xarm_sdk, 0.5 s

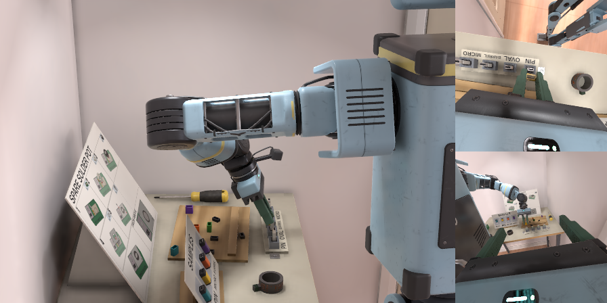R 278 -126 351, 20 97 -10, 98 -19 7, 110. L 287 326 88, -11 -43 -90, -97 24 0, 19. Base. Camera -1276 701 955, 90 -16 -40, -17 -99 1
right.set_servo_cartesian([277.8, -125.9, 351.1, 147.7, -83.0, 111.0])
right.set_gripper_position(850)
left.set_servo_cartesian([286.7, 326.4, 88.4, 179.8, -26.5, -103.5])
left.set_gripper_position(146)
base.move(0.0, 0.0, 0.0)

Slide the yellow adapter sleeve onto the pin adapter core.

right.set_servo_cartesian([277.8, -125.8, 351.1, 147.8, -83.0, 111.0])
left.set_servo_cartesian([283.3, 312.0, 82.3, 179.9, -26.7, -98.5])
left.set_gripper_position(79)
base.move(0.0, -0.1, 0.0)
